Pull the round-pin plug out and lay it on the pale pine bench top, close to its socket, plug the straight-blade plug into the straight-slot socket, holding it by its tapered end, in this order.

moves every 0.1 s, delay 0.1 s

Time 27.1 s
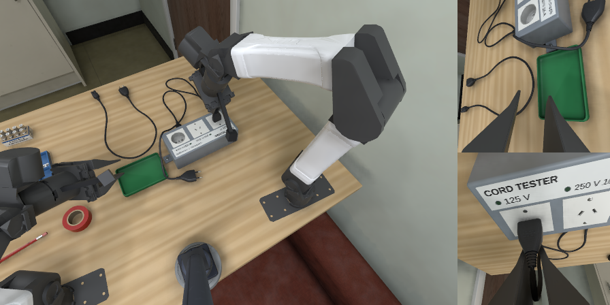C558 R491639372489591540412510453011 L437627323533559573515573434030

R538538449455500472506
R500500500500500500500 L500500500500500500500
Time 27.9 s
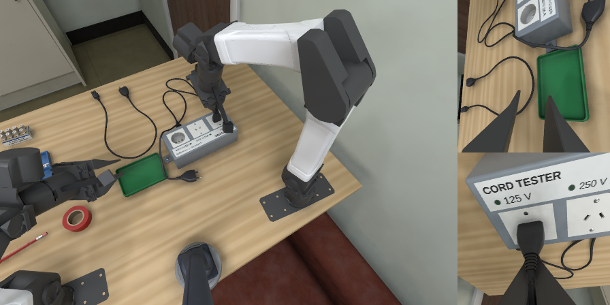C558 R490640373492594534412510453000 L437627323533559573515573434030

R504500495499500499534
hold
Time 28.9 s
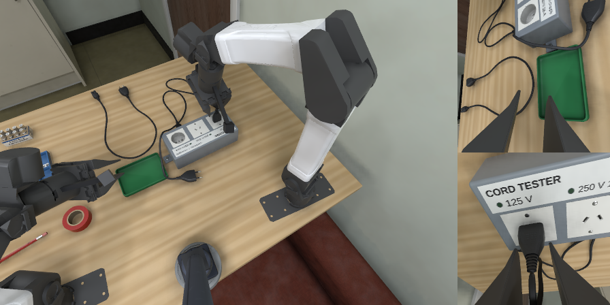C558 R491639372491594532413508452034 L437627323533559573515573434030

R504485491496497504500
R505489491
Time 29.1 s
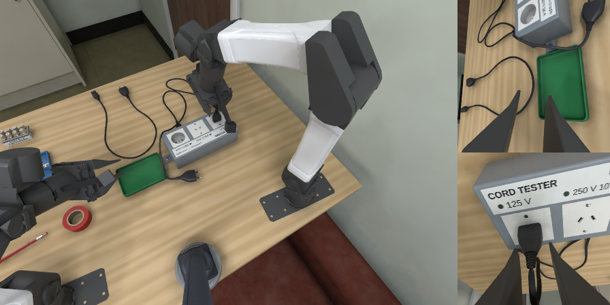C558 R491637371489595531413505451034 L437627323533559573515573434030

R506494489497498501500
R506496488498498500500
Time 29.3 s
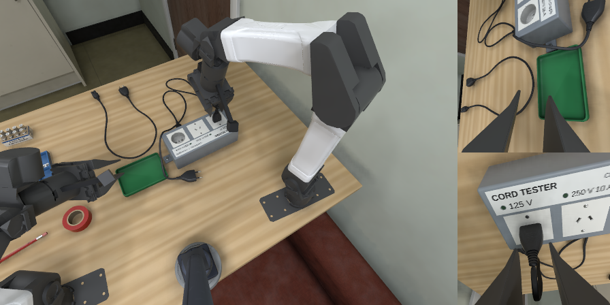C558 R492637370488595529413505451034 L437627323533559573515573434030

hold
hold
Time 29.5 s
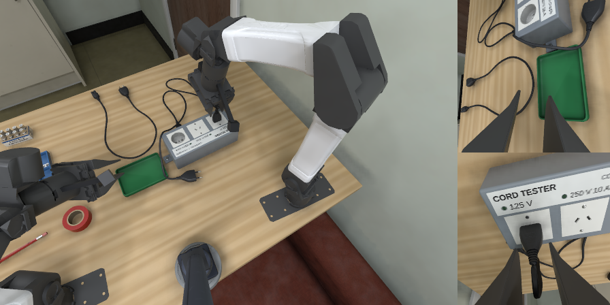C558 R492636369487595529413504450034 L437627323533559573515573434030

hold
hold
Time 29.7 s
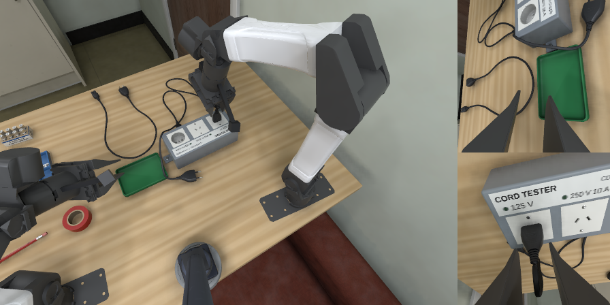C558 R492636369488595529413504450034 L437627323533559573515573434030

hold
R502501496499499500497
R500501497500498501496
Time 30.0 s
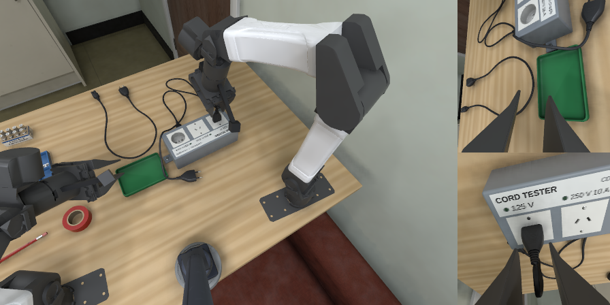C558 R492636369488595529413504450034 L437627323533559573515573434030

R499502498
R499502498501498502497
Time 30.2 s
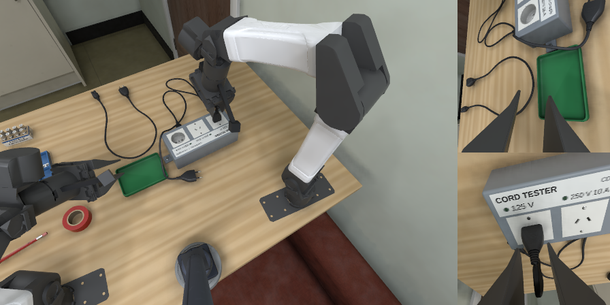C558 R492636369488595529414504450030 L437627323533559573515573434030

R499502499
R499502499501498502497
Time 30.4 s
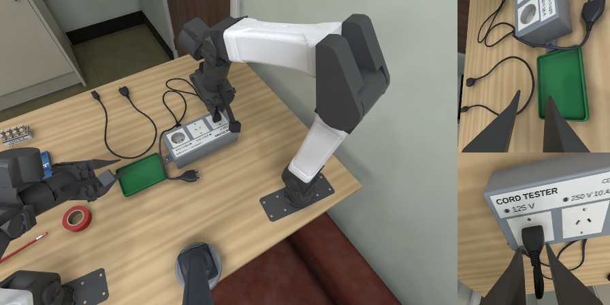C558 R492636369488595529414504450027 L437627323533559573515573434030

hold
R498500499501498502497
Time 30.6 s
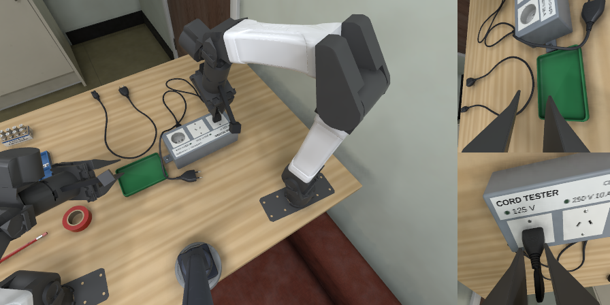C558 R492637368488595529414504450024 L437627323533559573515573434030

hold
R499500499501499501497
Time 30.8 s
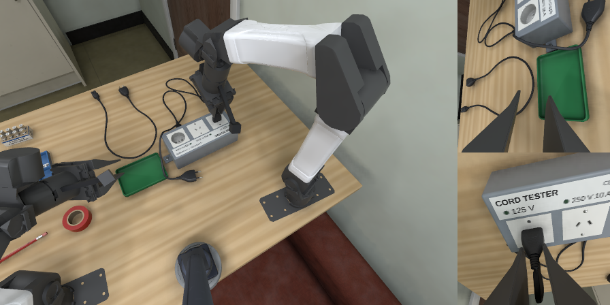C558 R492637369487595529414504449021 L437627323533559573515573434030

hold
hold
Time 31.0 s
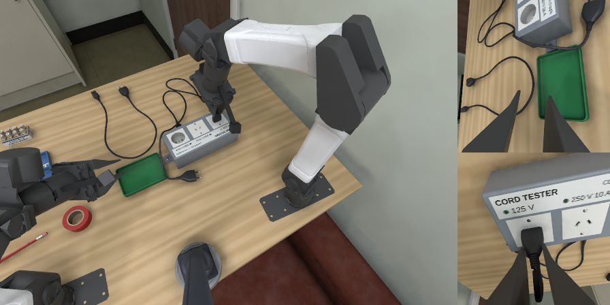C558 R492636369487595530414504449019 L437627323533559573515573434030

R499499499500499501497
R499496499
R499495499
R498494499
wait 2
R498494499
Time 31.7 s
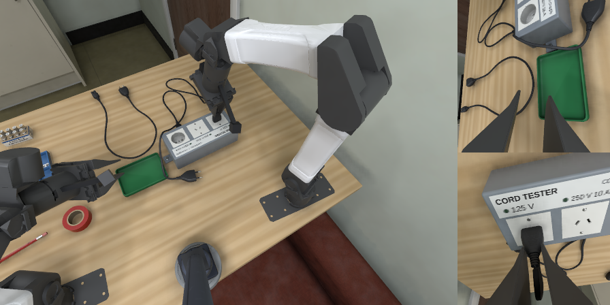C558 R492636368487595529414504449017 L437627323533559573515573434030

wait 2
R498494499500499501527
R499494498
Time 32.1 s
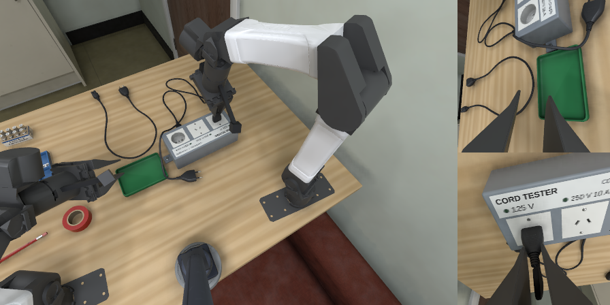C558 R492636368487595529414504449019 L437627323533559573515573434030

R499494496500499500500
R500491494500498500500
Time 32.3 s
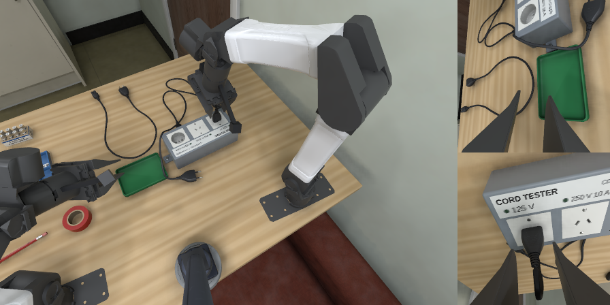C558 R492636368487595529414504449044 L437627323533559573515573434030

R502485493501498499500
R505475492503497499500
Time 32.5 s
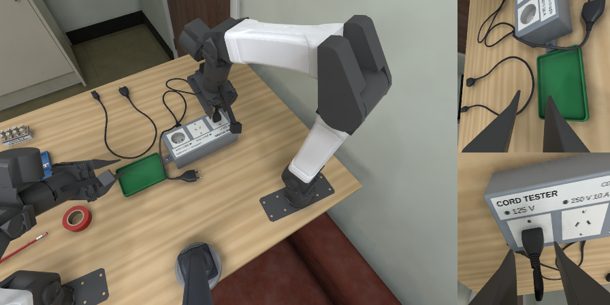C558 R493636367488595528414504448044 L437627323533559573515573434030

R508460492507496502500
R511446492512494506500
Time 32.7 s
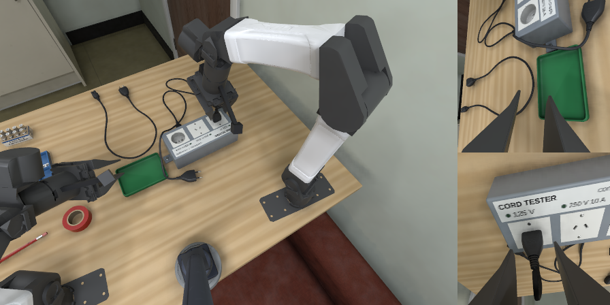C558 R493633366488595529415505448044 L437627323533559573515573434030

R514437490516493509500
R515434489518492510500
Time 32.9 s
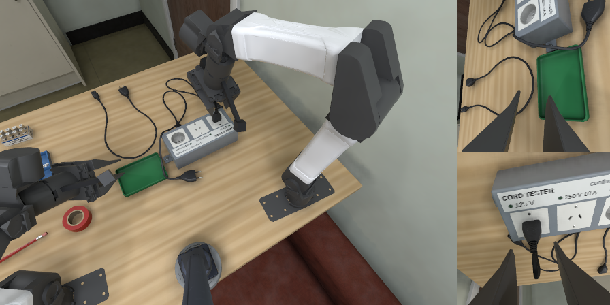C558 R495625365482592535416504446044 L437627323533559573515573434030

R513444489516492509500
R511457491512494507500
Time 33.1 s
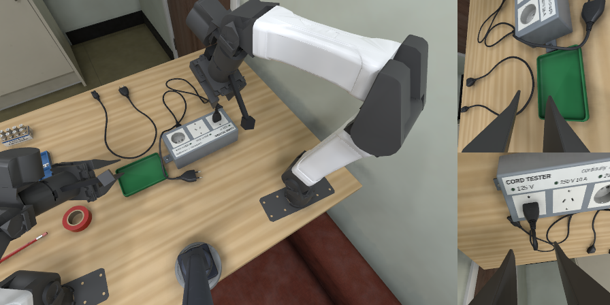C558 R496616363474587542418503443044 L437627323533559573515573434030

R508475495
R506487497504498500500
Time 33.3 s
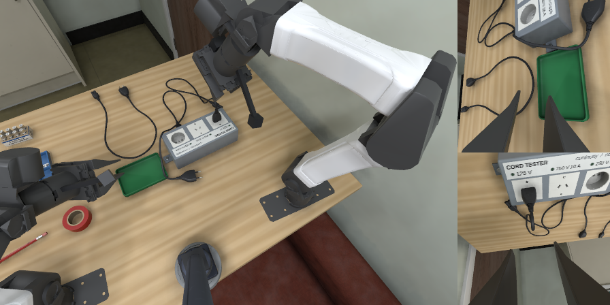C558 R497611362470584546419503442044 L437627323533559573515573434030

R503494499
hold
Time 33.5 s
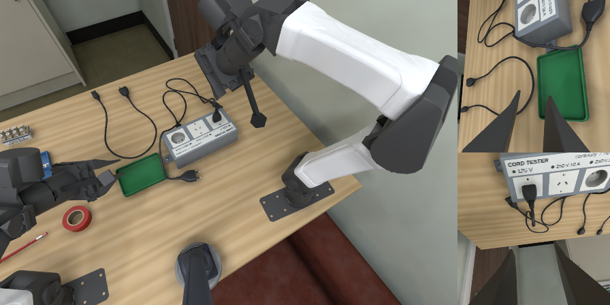C558 R498611362470584546419504441044 L437627323533559573515573434030

hold
hold
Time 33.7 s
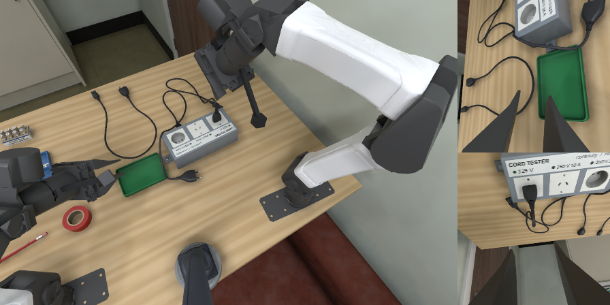C558 R498611362471584546419504441044 L437627323533559573515573434030

hold
hold
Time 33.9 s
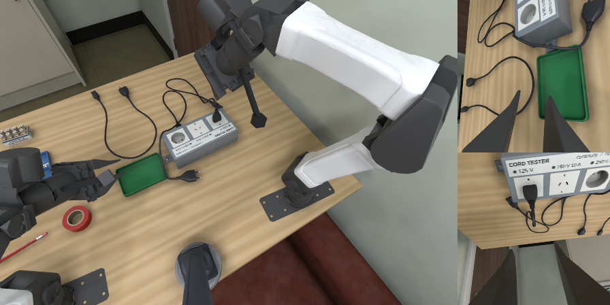C558 R498611362471584546419504441044 L437627323533559573515573434030

hold
hold
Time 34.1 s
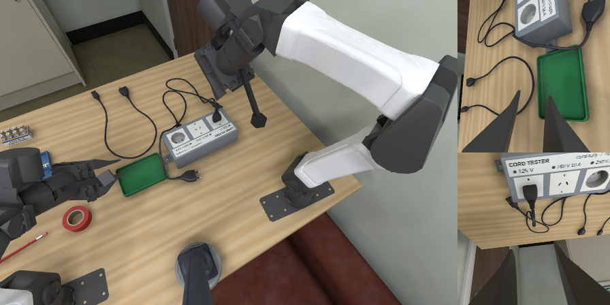C558 R498611362471584546419504441044 L437627323533559573515573434030

hold
